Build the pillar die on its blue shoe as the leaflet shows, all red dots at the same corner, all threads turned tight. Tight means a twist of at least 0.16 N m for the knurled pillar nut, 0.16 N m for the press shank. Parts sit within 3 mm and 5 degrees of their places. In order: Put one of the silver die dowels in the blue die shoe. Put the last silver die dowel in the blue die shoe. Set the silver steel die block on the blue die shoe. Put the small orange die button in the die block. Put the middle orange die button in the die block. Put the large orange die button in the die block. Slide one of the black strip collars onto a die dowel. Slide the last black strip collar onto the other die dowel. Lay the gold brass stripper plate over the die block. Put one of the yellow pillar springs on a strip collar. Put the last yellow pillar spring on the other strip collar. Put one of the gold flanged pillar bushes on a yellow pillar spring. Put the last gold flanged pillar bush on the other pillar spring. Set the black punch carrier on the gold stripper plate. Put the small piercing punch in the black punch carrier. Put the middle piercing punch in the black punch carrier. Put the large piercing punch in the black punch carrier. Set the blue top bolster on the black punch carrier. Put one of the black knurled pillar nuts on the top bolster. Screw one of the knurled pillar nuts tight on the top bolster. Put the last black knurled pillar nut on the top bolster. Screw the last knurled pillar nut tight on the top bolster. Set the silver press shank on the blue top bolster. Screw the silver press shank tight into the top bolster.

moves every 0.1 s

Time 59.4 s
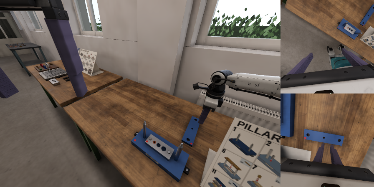C533 R589613351500600500557501582025e611530283 L453528292500600500600500503128e396482248

R560498488
R559498485e522500475
R557498483
R555499482
R552499482500500500503
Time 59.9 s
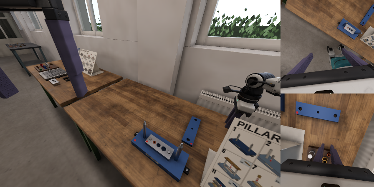C533 R620613343500600500557500582025e623532270 L453528292500600500600500503128e396482248

R543499486
R532500490
R518504494
R508508497
R503508499
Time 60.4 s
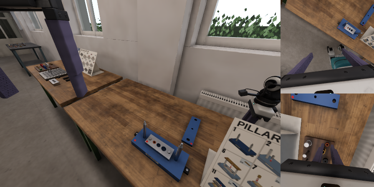C533 R633614339499600500557501582028e627534265 L453528292500600500600500503128e396482248

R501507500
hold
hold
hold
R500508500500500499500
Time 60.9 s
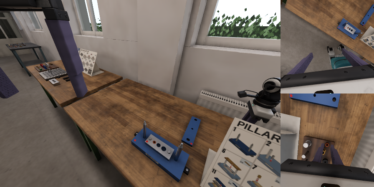C533 R633616339500600500557500582028e627535265 L453528292500600500600500503128e396482248

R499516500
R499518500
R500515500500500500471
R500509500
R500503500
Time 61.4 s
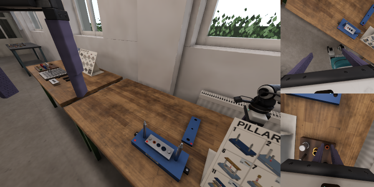C533 R632623339500600500557500582028e626537266 L453528292500600500600500503128e396482248

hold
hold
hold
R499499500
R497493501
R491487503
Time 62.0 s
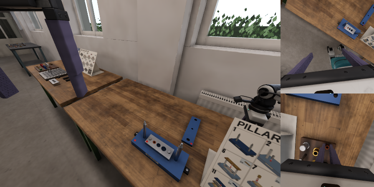C533 R632623339500600500557500582018e626537266 L453528292500600500600500503128e396482248

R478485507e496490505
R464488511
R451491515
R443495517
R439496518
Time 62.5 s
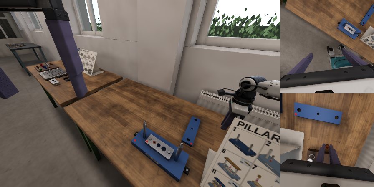C533 R611617345501600500557500582018e621533273 L453528292500600500600500503128e396482248

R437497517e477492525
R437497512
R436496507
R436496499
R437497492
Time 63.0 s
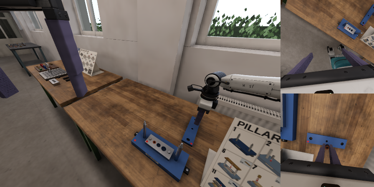C533 R576615350501600500557500582018e609529285 L453528292500600500600500503128e396482248

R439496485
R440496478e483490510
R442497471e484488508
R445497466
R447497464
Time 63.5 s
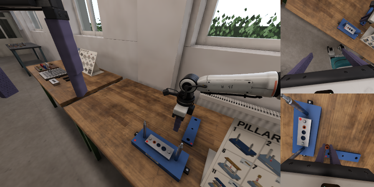C533 R544613336501600500557499582018e599524290 L453528292500600500600500503128e396482248

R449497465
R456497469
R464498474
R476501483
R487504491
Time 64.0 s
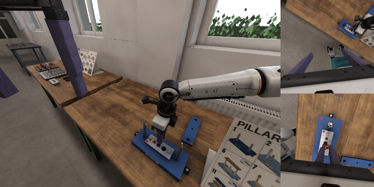C533 R523612321501600500557499582018e589522295 L453528292500600500600500503128e397482248

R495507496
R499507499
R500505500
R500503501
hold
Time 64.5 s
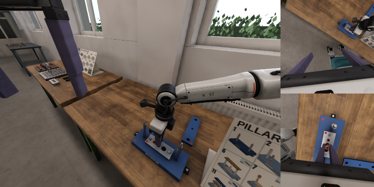C533 R521615320500600500557500582018e588523296 L453528292500600500600500503128e396482248

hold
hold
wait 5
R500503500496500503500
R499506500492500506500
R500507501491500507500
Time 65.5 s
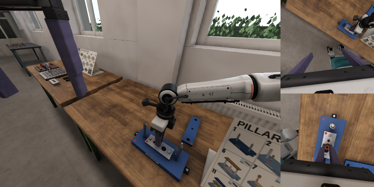C533 R521617320495600492557510582018e589526296 L453528292500600500600500503128e396482248

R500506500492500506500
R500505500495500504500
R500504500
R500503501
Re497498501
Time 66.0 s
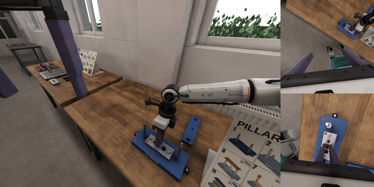C533 R521619321490598486556517581018e591530296 L453528292500600500600500503128e396482248

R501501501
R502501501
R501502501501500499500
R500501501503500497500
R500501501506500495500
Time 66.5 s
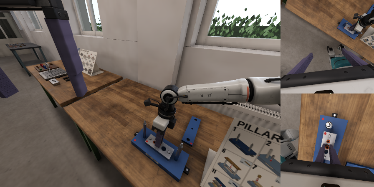C533 R521619321493599489556513582018e590529296 L453528292500600500600500503128e396482248

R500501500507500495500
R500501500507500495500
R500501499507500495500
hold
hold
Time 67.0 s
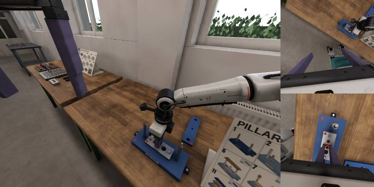C533 R521620321500600500557500582018e587525297 L453528292500600500600500503128e397482248

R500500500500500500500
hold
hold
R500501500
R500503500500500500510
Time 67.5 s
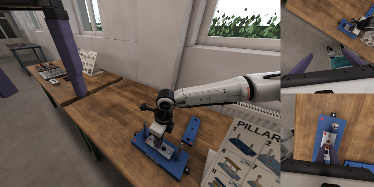C533 R521620321500600500557500582018e587525297 L453528292500600500600500503128e396482248

R500502500500500500508
hold
hold
R501499500
R505494502
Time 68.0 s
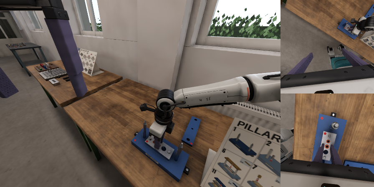C533 R521620321500600500557500582026e587525297 L453528292500600500600500503128e396482248

R511488505
R524488512
R538491519
R550495524e530500484
R556497527e530503483
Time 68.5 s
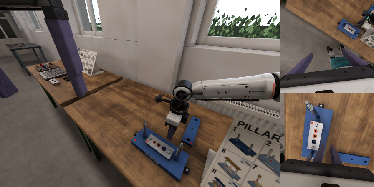C533 R537615328500600500557500582026e598524291 L453528292500600500600500503128e396482248

R557498528e527506484
R558499528e521504486
R559500527
R559499526
R560499522
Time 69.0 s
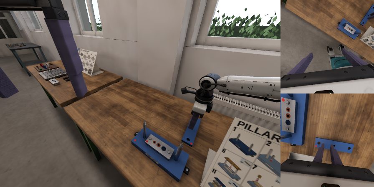C533 R572614345500600499557501582026e610527284 L453528292500600500600500503128e396482248

R561499519501501499503
R562499513
R563499507500500500500
R564499500e513503487
R564499494
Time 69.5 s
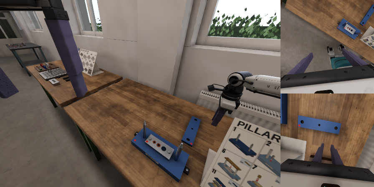C533 R603614349499600499557501582029e617531277 L453528292500600500600500503128e396482248

R562498488
R561499481
R559499476
R557499471
R555498467
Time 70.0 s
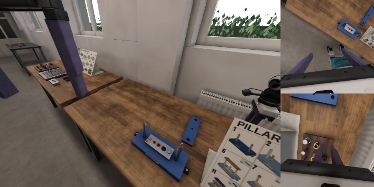C533 R639613337499600500557500582029e627534265 L453528292500600500600500503128e396482248

R553498464
R552499463
R552500463500500499503
R551499464
R549499465
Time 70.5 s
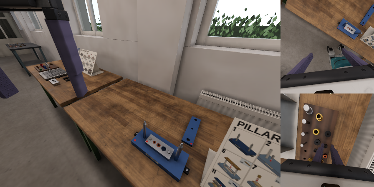C533 R668613317500600500557500582031e633537251 L453528292500600500600500503128e396482248

R541500470
R532500477
R520503487
R509507494
R503508499
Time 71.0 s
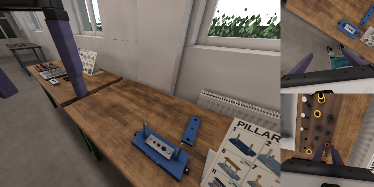C533 R680614308500600500557500582032e634539249 L453528292500600500600500503128e396482248

R501507500
R500504500
hold
hold
hold
R500508500
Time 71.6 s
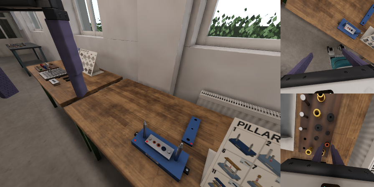C533 R680616308500600500557500582032e634539249 L453528292500600500600500503128e396482248

R500516499
R500519499e498502505
R500516500500500500468
R500508501
R500503500
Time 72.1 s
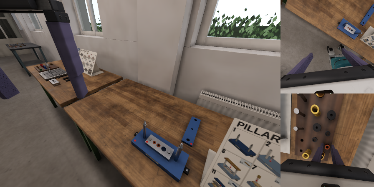C533 R680624308500600500557500582032e633541251 L453529292500600500600500503128e396482248

hold
hold
hold
R499498500
R498490501
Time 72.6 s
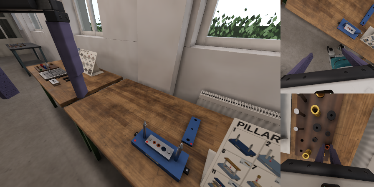C533 R680624308500600500557500582019e633541251 L453529292500600500600500503128e396482248

R496482503
R488478508
R478479515
R466485524
R456491532
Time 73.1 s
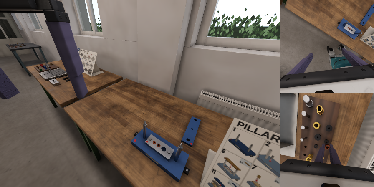C533 R668614316501600500557500582019e634538249 L453529292500600500600500503128e396482249

R450496536
R448498537e491492521
R447499536e489490525
R447498536
R446500534
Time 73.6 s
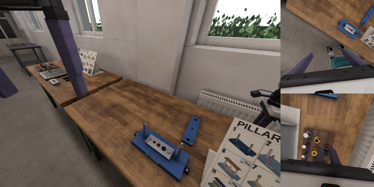C533 R639612336501600500557500582019e629533261 L453528292500600500600500503128e396482248

R444500531
R442499526
R440499521
R439499514
R437499508e486492516
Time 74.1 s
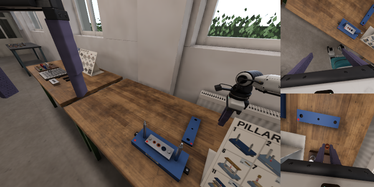C533 R607612347501600500557500582019e620531274 L453528292500600500600500503128e396482248

R437499500e488491512
R437499494e489492510
R438500487e490493509
R439499481e491494508
R441499476e491493507
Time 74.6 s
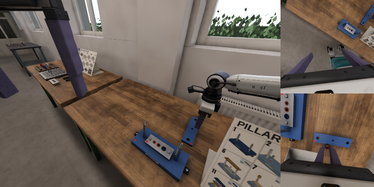C533 R572612341501600500557499582019e614527280 L453528292500600500600500503128e396482248

R443500473e489491508
R444500471
R443499470
R444499470
R446499471
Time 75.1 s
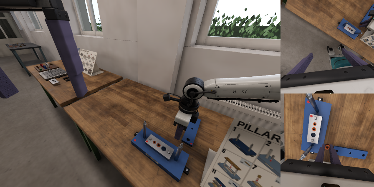C533 R542611325501600500557499582019e605523286 L453528292500600500600500503128e396482248

R453500474
R462500479e478494512
R475503487e484496508
R487505493e491501505
R495507497e498503502
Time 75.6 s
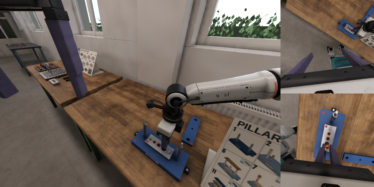C533 R527612316501600500557500582019e594521292 L453528292500600500600500503128e396482248

R498506499500500501500e499502501
R500505500
R500503500
hold
hold
hold
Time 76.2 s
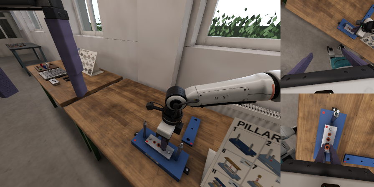C533 R527615316500600500557500582019e594522293 L453528292500600500600500503128e396482248

R500504500496500503500
R500508500492500506500
R500508500491500507500
R500506500492500506500
R500504500495500504500
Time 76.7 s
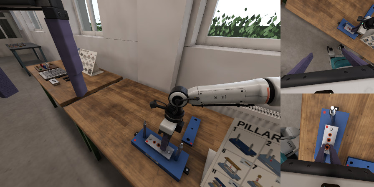C533 R527617316492599489557514581019e597527293 L453528292500600500600500503128e396482248

R500504501
R500503501
R500502501
R501501501
R502500501
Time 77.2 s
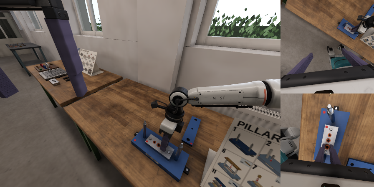C533 R527619316490598486556517581019e597529293 L453528292500600500600500503128e396482248

R501500501501500499500
R500501501503500497500
R500501501506500495500
R500501500507500495500
R500501500508500495500
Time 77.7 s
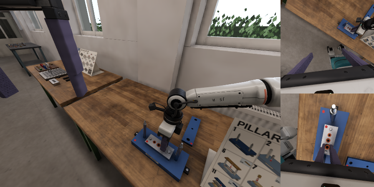C533 R527619316494600492557510582019e595526293 L453528292500600500600500503128e396482248

R500501499507500495500
R500501499504500497500
hold
hold
hold
R500501500
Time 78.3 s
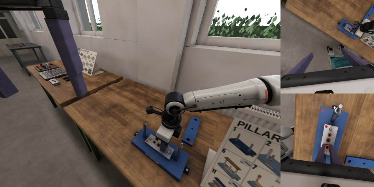C533 R527620316500600500557500582019e593524294 L453528292500600500600500503128e396482248

R500502500500500500510
R500502500
hold
hold
R500499500
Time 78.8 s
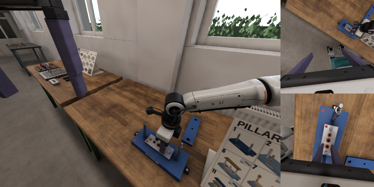C533 R527621316500600500557500582029e593525294 L453528292500600500600500503128e396482248

R504494504
R510488509500499500500
R522487519500498501500
R533490528500498501500
R541494536501497501500e520501488
